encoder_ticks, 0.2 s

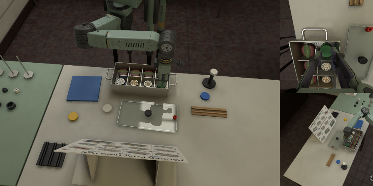R joints 5 112 -77 106 -66 95 -3, 506 358 91, 0 0 -100, 96 29 0, 28. Torso joints 609. Base. Camera 1162 516 933, -53 -22 -82, -39 92 0
2110,3318,1168,3249,1300,3134,2014,28,609,0,0,2048

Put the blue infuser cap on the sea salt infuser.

2084,3337,1178,3210,1317,3155,2010,28,609,0,0,2048
